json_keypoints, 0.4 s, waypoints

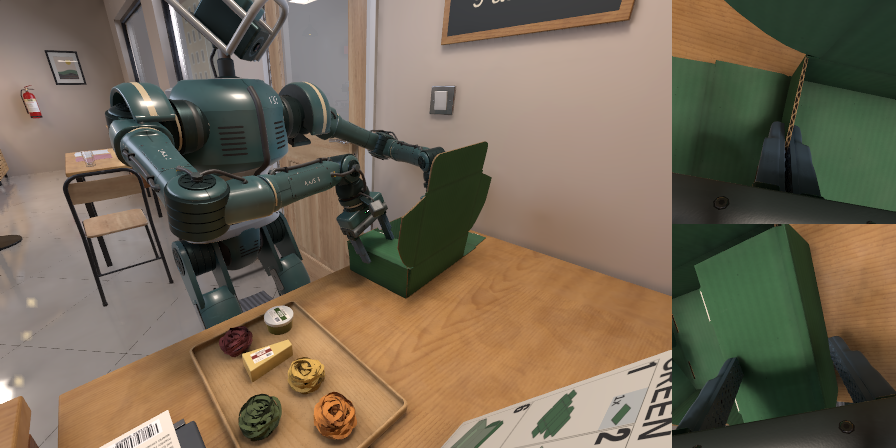R 401 122 889, 22 34 -92, -6 -93 -36, 78. L 457 365 855, 31 -2 -95, -8 -100 0, 2. Base. Camera 797 -419 1235, -64 65 -40, 72 69 -2
{"right": {"points": [374.6, 81.5, 998.5, 403.8, 167.7, 906.2, 397.7, 76.2, 871.0]}, "left": {"points": [420.1, 367.7, 968.9, 456.0, 353.9, 854.7, 457.7, 376.0, 854.7]}, "base": [0.0, 0.0, 0.000]}

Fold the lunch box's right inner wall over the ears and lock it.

{"right": {"points": [365.0, 95.5, 969.9, 402.4, 171.3, 874.0, 397.1, 88.2, 846.4]}, "left": {"points": [420.0, 367.5, 968.4, 456.4, 355.0, 854.3, 457.9, 375.0, 854.4]}, "base": [0.0, -0.1, 0.000]}
